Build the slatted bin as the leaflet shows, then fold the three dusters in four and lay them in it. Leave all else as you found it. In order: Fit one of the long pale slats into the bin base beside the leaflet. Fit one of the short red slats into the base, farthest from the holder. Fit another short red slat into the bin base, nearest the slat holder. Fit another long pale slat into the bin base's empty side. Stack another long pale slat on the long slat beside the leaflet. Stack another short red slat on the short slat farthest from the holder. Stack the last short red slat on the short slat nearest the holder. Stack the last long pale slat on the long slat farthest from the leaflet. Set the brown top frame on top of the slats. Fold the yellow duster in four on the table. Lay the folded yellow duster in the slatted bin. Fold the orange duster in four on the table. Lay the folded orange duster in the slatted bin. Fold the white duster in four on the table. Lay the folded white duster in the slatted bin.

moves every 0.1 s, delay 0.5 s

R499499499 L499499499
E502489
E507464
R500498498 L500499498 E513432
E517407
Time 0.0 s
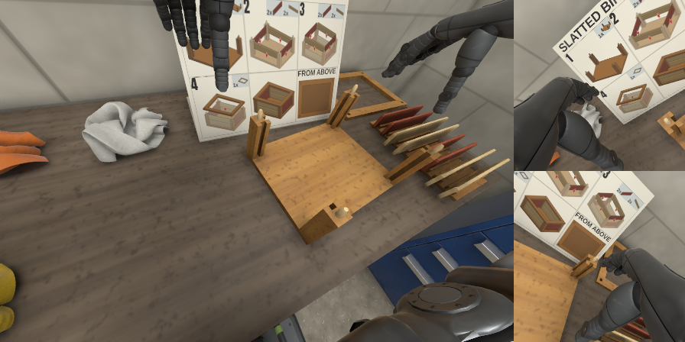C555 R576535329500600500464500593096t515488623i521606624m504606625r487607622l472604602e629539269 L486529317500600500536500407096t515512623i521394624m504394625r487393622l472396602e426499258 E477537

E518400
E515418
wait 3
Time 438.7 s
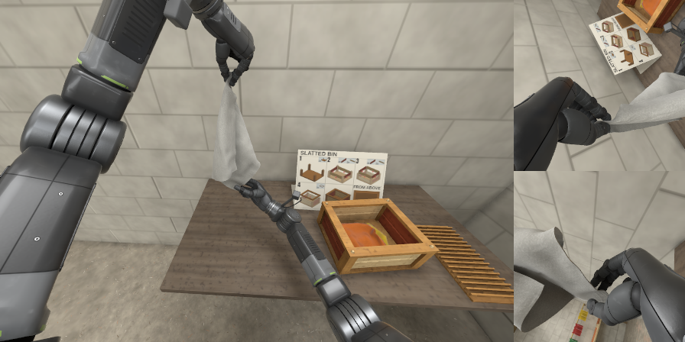C536 R481600370411456487486500599013t515531624i523561625m506558626r490540566l479539560e553625278 L483515372474578558403480484000t515461625i524449626m502453625r490457556l478458551e431528314 E503535

Rt500504500i500495500m500496500
Rt500504500i500495500
Rt500505500i500495499
Rt500506500
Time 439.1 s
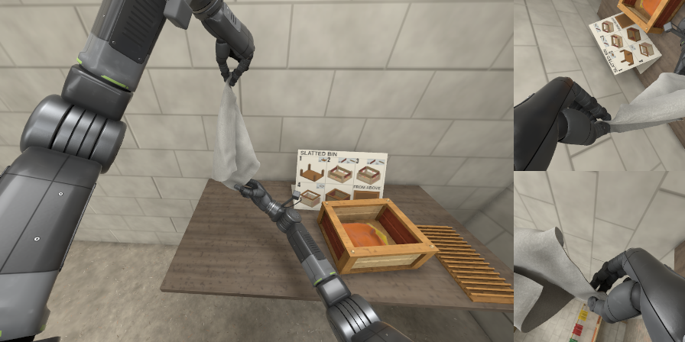C536 R481600370411456487486500599003t515535624i524556625m506552625r490540566l479539560e553625278 L483515372474578558403480484000t515461625i524449626m502453625r490457556l478458551e431528314 E503535

Rt500508499m500497499
Rt500508498i499497499m499495498
Rt501515494i497493497m499491495r500500497l500500498
Rt502523490i496489495m498488493l501500497
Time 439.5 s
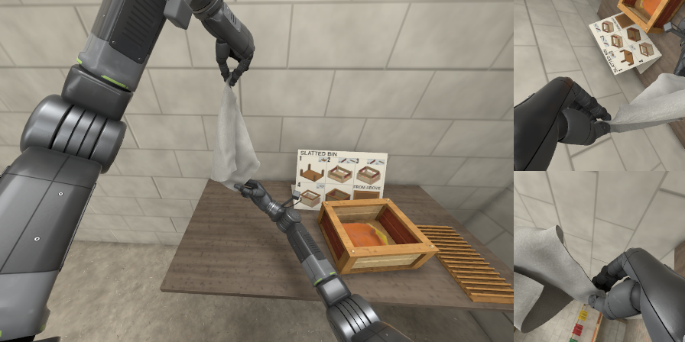C536 R481600370411456487486500599000t515537625i524551626m506549626r490540566l479539560e553625278 L483515372474578558403480484000t515461625i524449626m502453625r490457556l478458551e431528314 E503535

Rt502524490i496489495m498488493r500500497
Rr500500497l501501497
Rr500500497
Rr500500497l500500498
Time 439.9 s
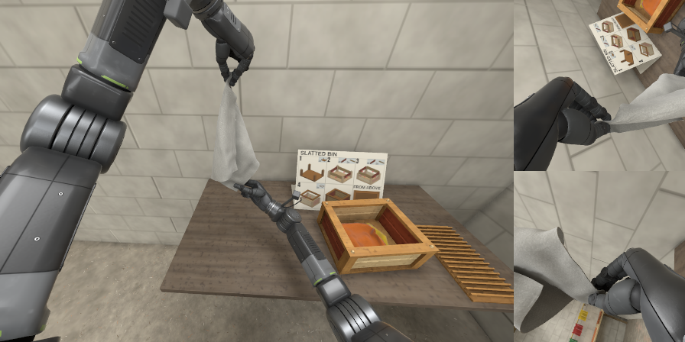C536 R481600370411456487486500599000t515538626i525550626m506549627r490540566l479539560e553625278 L483515372474578558403480484000t515461625i524449626m502453625r490457556l478458551e431528314 E503535

Rr500500497l500500498
Rl500500498
Rr500501497l500501498
Rl500501498
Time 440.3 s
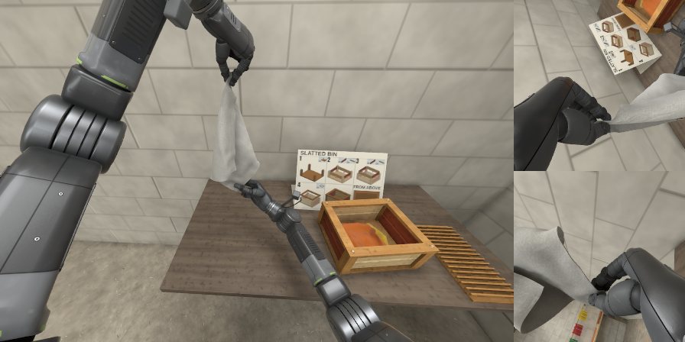C536 R481600370411456487486500599000t515539625i524549625m508549626r490540562l479540556e553625278 L483515372474578558403480484000t515461625i524449626m502453625r490457556l478458551e431528314 E503535

hold
R503499498501500499500r499501499l500501499 L499499499499499500500
R506499498501500496500l500501499 L497500499497498499500
R511500498501500493500r500501499 L493501500495497499500
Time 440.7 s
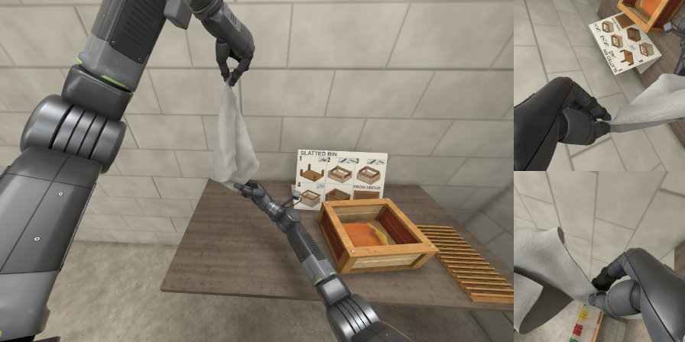C536 R481600370411456487486500599000t515539625i524549625m508549626r490540559l479540553e553625278 L483515372474578558403480484000t515461625i524449626m502453625r490457556l478458551e431528314 E503535

R516500498502500491500r500502499 L489502501494496498500
R520499497502500488500 L486504501493494498500
R523498497502500486500 L483506501491493497500
R525497497502500485500 L482508502490493497500
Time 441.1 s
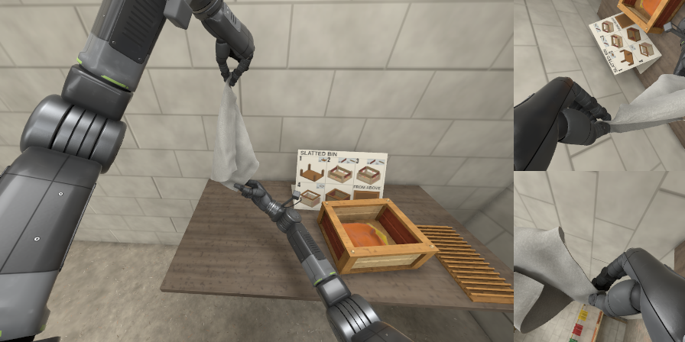C536 R482600370411457487486500599000t515539625i524549625m508549626r490541557l478541552e554625278 L482515372474578557403480483000t515461625i524449626m502453625r490457556l478458551e431528314 E503535

R525496497502500485500m497489494 L482509502490493496500
R524494497503500485500 L482510502491494496500
R523493496503499485500 L481512502491493496500
R522492496503499485500 L482513502491493496500
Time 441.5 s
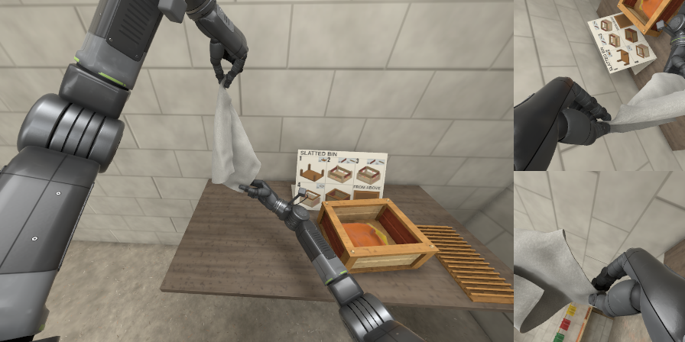C536 R488600369406470487486500599000t515539625i524549625m508549626r490543556l478542551e566623279 L478517372473584548404481478000t515461625i524449626m502453625r490457556l478458551e430528313 E503535

R521490497502500485500 L483514501491493496500
R520489497502500485500e534471507 L484515501491494496500
R519489497502500485500e531469507 L484516502491494496500
R517488497503499485500 L485517502490493495500e490505499
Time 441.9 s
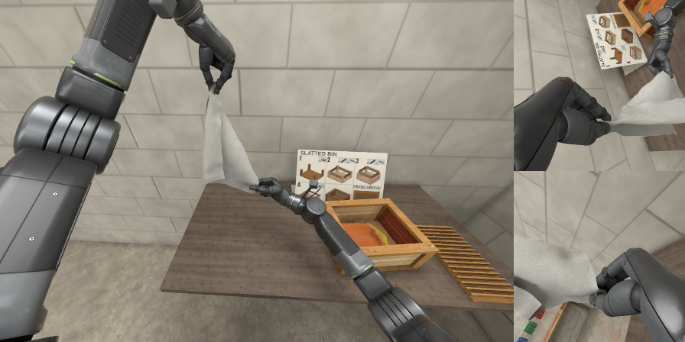C536 R497600368401490486486500599000t514540625i524549625m503546625r490543556l478542551e582617280 L470522373474590534405483472000t515461625i524449626m502453625r490457556l478458551e427529313 E503535

R517487497503499485500 L485518501490493495500e488506498
R515486497503499485500 L486518501491493495500e488508498
R515486498502499484500 L487519501492494495500
R514485498502498484500 L487520501492494495500
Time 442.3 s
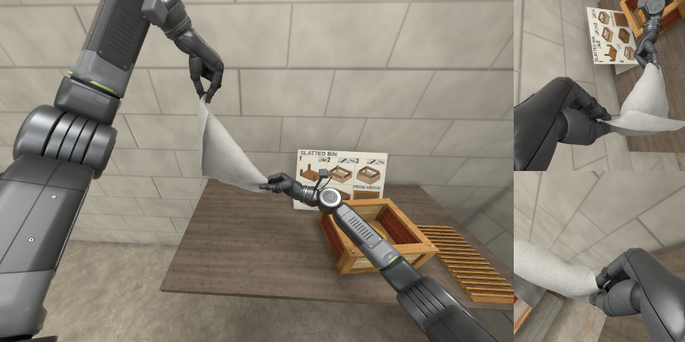C536 R506597367402511486486500599000t514540625i524549625m503546625r490543556l478542551e595606283 L464528374477595519407484466000t515461625i524449626m502453625r490457556l478458551e424533314 E503535

R513485498503497485500 L488521501491494494500
R511484498503495485500 L489522501491494494500
R510484498503495485500 L490522501491494494500
R509484498503494485500 L491522501492494494500
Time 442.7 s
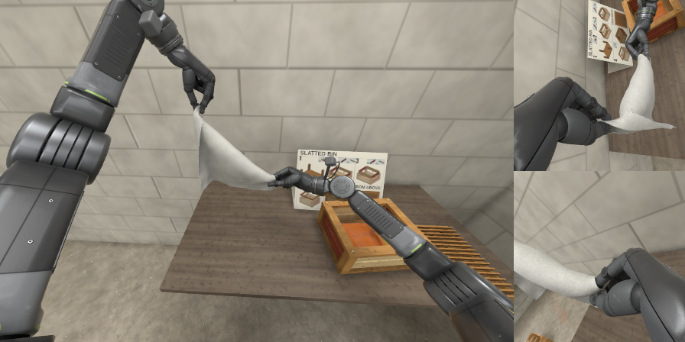C536 R512594366406531486485500599000t515540625i524549625m503546625r490543556l478542551e604595285 L458535374482598505410485459000t515461625i524449626m502453625r490457556l478458551e419536313 E503535

R508484498504493485500 L491522501492493494500
R507483499504492485500 L492522500492493494500
R506483499504492485500 L493523500492494494500
R505483499504491485500 L494524500492494493500
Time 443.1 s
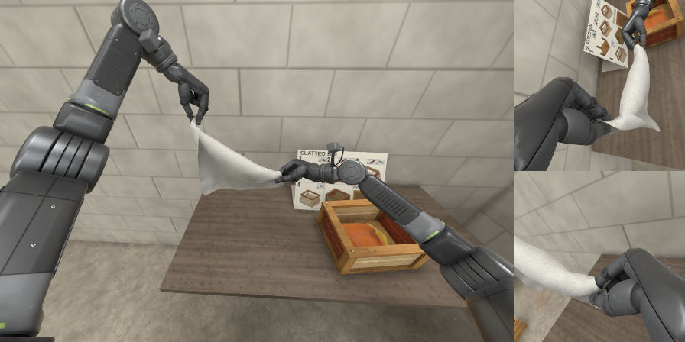C536 R518589366416551483480500598000t515540625i524550625m503545625r490543556l478542551e606585288 L454545375490599492412487454000t515461625i524449626m502453625r490457556l478458551e416542314 E503535

R505482499504491485500 L494524500492494493500
R503482498504490485500 L494524500492494493500
R502483498505490485500 L495524500492494493500
R501483498505489485500 L496525499492494493500
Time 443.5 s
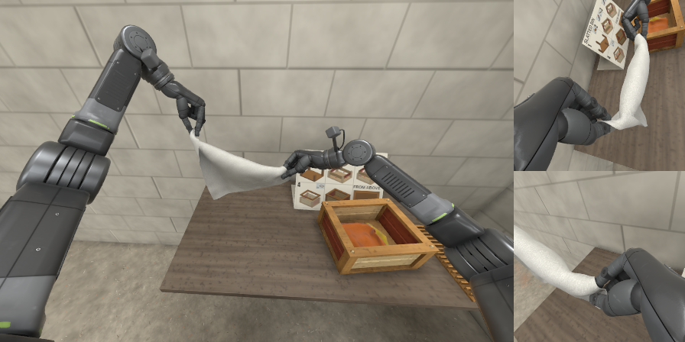C536 R522584366429567479471500596000t515540625i524550625m503545625r490543556l478542551e605577292 L451554375499598480416488447000t515461625i524449626m502453625r490457556l478458551e413549314 E503535

R500483499505489485500 L498524499493494493500
R499482499506489486500 L499525499493494493500
R498482499506488486500 L500525499493494492500
R497483498506488486500 L500525499493494492500
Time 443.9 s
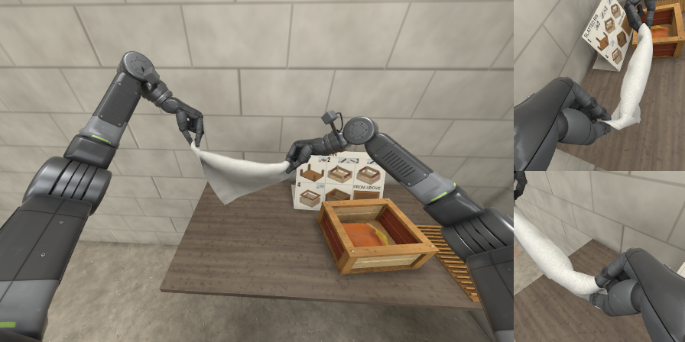C536 R524578365448582475459503591000t515540625i524550625m503545625r490543556l478542551e602568297 L450564375511595469419490442000t516461625i524449626m502453625r490457556l478458551e411556313 E503535

R496483498507487485500 L501524499493494492500
R495484498507487486500 L502524499493495493500
R493484498508487486500e482477507 L504524499494495492500
R492485498508487487500e483478505 L505524498494494492500e496518495
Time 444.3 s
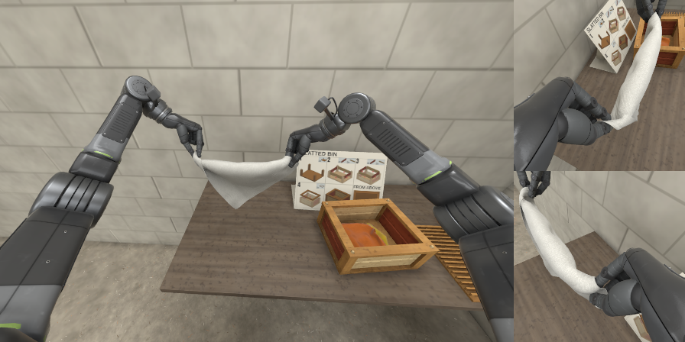C536 R525572365469592475447505585000t515540625i524550625m503545625r490543556l478542551e596559302 L449574375522589461424491436000t516461625i524449626m502453625r490457556l478458551e409565312 E503535

R492485498509487487500 L506525498494494492500
R491484497509487487500 L506523498494494492500
R490487497509487488500 L507525498494495492500
R490486498510487489500 L509523498494495491500
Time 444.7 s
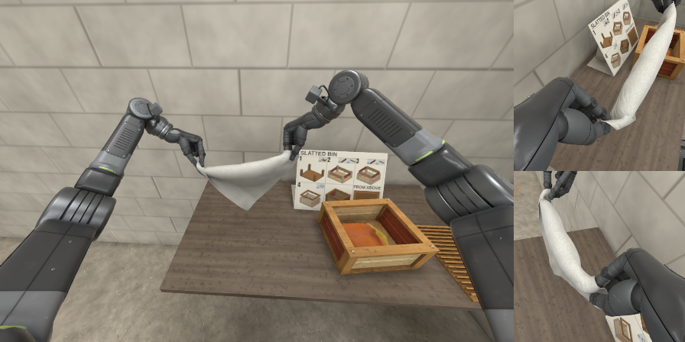C536 R524566365492598480434510575000t515541625i524550625m503545625r490543556l478542551e589550305 L450583375535582455428493431000t516461625i524449626m502453625r490457556l478458551e408573310 E503535

R489487498511487489500 L510522498494494491500
R488488497511488489500 L511522497494494491500
R487489497511488489500 L511521497495494491500
R486489497512488490500 L512521497495495491500
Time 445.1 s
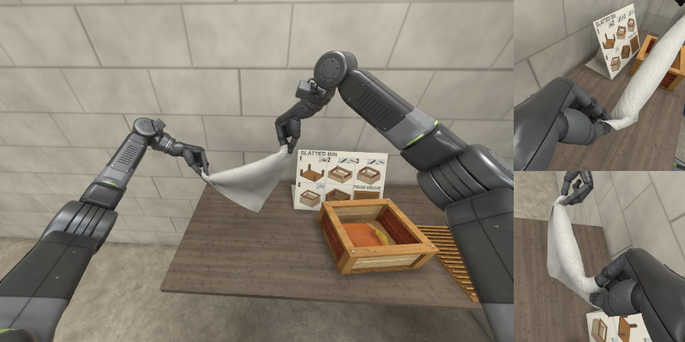C536 R521561365513599492424515563000t515541625i524550625m503545624r490543556l478542551e583543307 L453593375547573451433494426000t516461625i524449626m502453625r490457556l478458551e407581307 E503535

R486490498512488491500 L513520497495495491500
R486491498512488491500 L514520497495495491500
R486492498512489492500 L514518497495495491500
R485493497513489493500 L515518497495495491500
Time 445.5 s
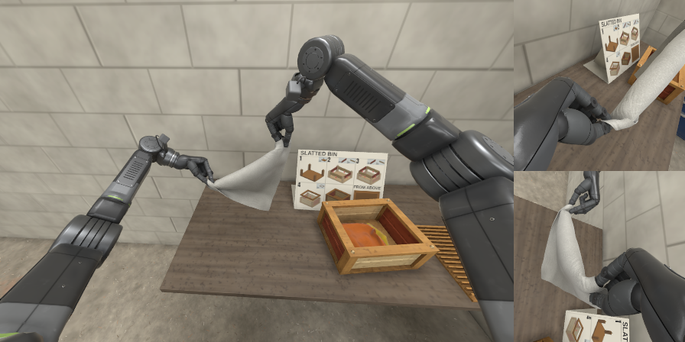C536 R517556366528596509417519552000t515541625i524550626m503545624r490543556l478542551e578538307 L457602374560563450438496422000t516461625i524449626m502453625r490457556l478458551e407589304 E503535

R484494498514490493500 L515517497495494491500
R484494498513491494500 L516515497496495491500
R485495498512493495500 L515513497496495492500
R488497498510494496500 L513510498497496493500
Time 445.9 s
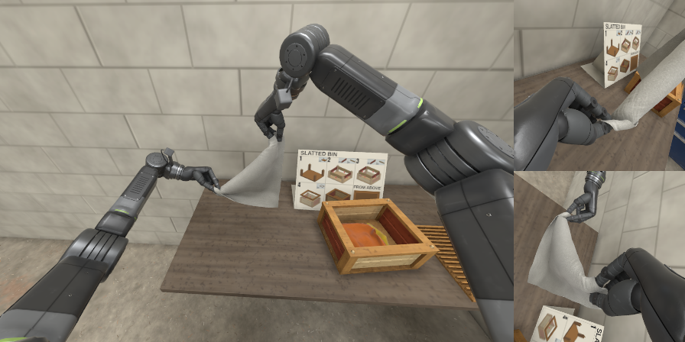C536 R511552366537588530412523541000t515541624i524550626m503545624r490543556l478542551e575535308 L462610374570551450443498418000t516461625i524449626m502453625r490457556l478458551e410597301 E503535

R491498498508496497500e499497499 L511508497498497495500
R495499498505497498500 L507504498499498496500
R498498499
L501499499
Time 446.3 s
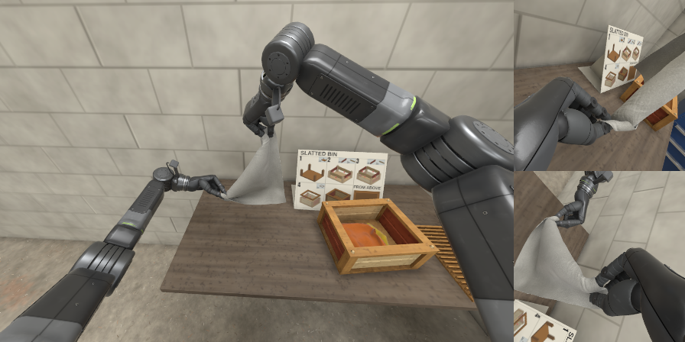C536 R505550367539578549409525533000t515541624i524550626m503545624r490543556l478542551e573534308 L468616373579538452449499414000t516461625i524449626m502453625r490457556l478458551e413604298 E503535

R501499499
hold
hold
hold
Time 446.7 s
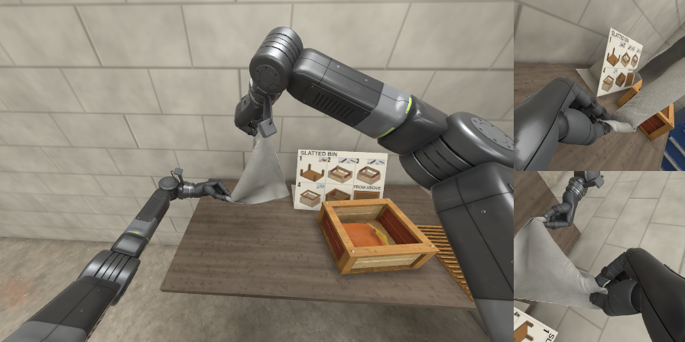C536 R501549367539571559408526531000t515541624i524550626m503545624r490543556l478542551e572533308 L471619373584531455452500412000t516461625i524449626m502453625r490457556l478458551e414607296 E503535

R502499498 L502499498
L503499498
hold
R502499499
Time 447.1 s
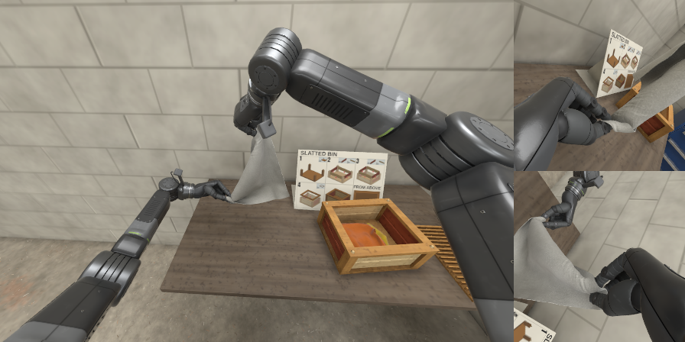C536 R501549367539571559408526531000t515541624i524550626m503545624r490543556l478542551e572533308 L471619373584531455452500412000t516461625i524449626m502453625r490457556l478458551e414607296 E503535

hold
hold
hold
hold
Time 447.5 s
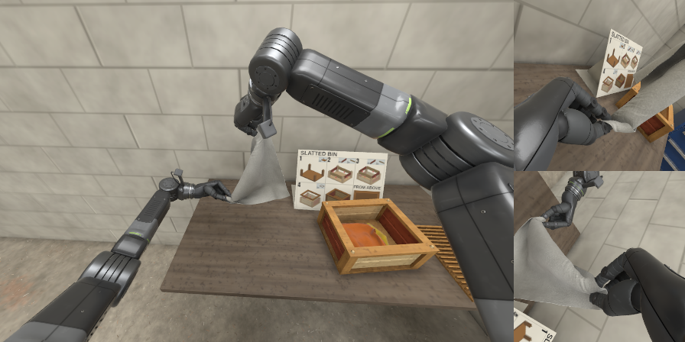C536 R501549367539571559408525531000t515541624i524550626m503545624r490543556l478542551e572533308 L472619373584531455452500412000t516461625i524449626m502453625r490457556l478458551e414607296 E503535

hold
hold
hold
hold
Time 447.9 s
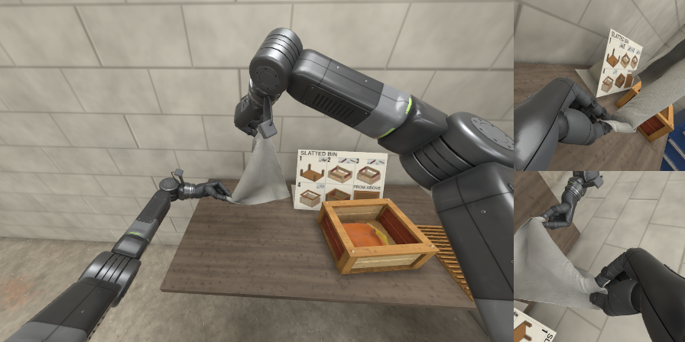C536 R501549367539571559408526531000t515541624i524550626m503545624r490543556l478542551e572533308 L472620373584531455452500412000t516461625i524449626m502453625r490457556l478458551e414607296 E503535

hold
hold
hold
hold
